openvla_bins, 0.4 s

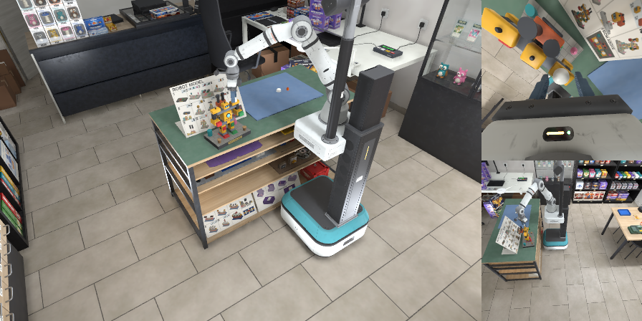R -38 -352 1767, 4 76 65, 11 -65 75, 52. Base. Camera 1120, -4 -76 -65

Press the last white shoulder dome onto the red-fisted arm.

160 74 151 129 139 138 121 128 128 128
